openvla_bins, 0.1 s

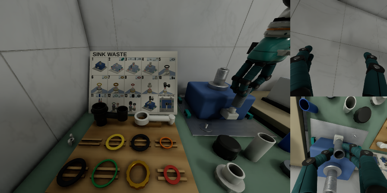R 322 -21 312, 0 83 55, -97 13 -19, 17, tips 0 -18 145, 12 16 147, -12 16 146. L -145 -601 -193, -77 -22 60, 20 81 55, 126, tips 0 75 145, 12 -74 147, -12 -74 147. Base. Head -27 29. Camera 281, 0 -88 -48

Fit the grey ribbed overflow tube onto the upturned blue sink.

129 129 130 124 127 130 6 128 128 128 128 128 128 128 128 128 128 128 128 128 128 128 255 128 128 128 128 128 128 128 128 128 128 128 128 128 128
